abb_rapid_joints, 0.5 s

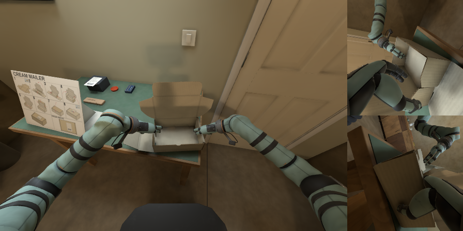R joints 33 47 -32 99 106 -60 -62, 495 -137 26, 40 25 -88, -13 97 22, 5, tips 10 31 103, 18 49 105, 4 50 104. L joints 33 39 -25 123 78 -84 -20, 459 103 101, 50 -1 -86, -1 100 -2, 54, tips 13 -6 104, 17 -73 105, 3 -72 105. Torso joints 231. Base. Head 0 40. Camera 147 0 554, 67 0 -74, 0 -100 0
T_ROB_R: MoveAbsJ [33.2,46.6,-31.7,98.7,105.8,-60.1,-62.2], vmax, fine, tool0;
T_ROB_R: g_MoveTo 5.5;
T_ROB_R: Set_thumb [10.0,31.3,102.8];
T_ROB_R: Set_index [17.7,48.7,104.8];
T_ROB_R: Set_middle [3.7,50.2,104.3];
T_ROB_L: MoveAbsJ [32.9,38.9,-25.1,123.1,78.3,-84.5,-19.6], vmax, fine, tool0;
T_ROB_L: g_MoveTo 53.8;
T_ROB_L: Set_thumb [12.9,-6.0,104.3];
T_ROB_L: Set_index [17.3,-72.9,105.4];
T_ROB_L: Set_middle [2.9,-72.0,105.4];
Set_torso [231.1];
Set_base [0.0,0.0,0.0];
Set_head [-0.1,40.1];

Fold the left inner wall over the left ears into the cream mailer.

T_ROB_R: MoveAbsJ [32.7,45.7,-31.7,97.2,105.9,-59.9,-64.5], vmax, fine, tool0;
T_ROB_R: g_MoveTo 0.4;
T_ROB_R: Set_thumb [13.7,39.4,100.3];
T_ROB_R: Set_index [17.3,43.0,102.8];
T_ROB_R: Set_middle [3.7,48.6,103.7];
T_ROB_L: MoveAbsJ [35.5,51.9,-15.6,104.9,124.6,-90.3,-29.0], vmax, fine, tool0;
T_ROB_L: g_MoveTo 54.0;
T_ROB_L: Set_thumb [12.9,-6.0,104.5];
T_ROB_L: Set_index [17.2,-72.9,105.4];
T_ROB_L: Set_middle [2.9,-72.2,105.4];
Set_base [0.0,0.1,0.0];
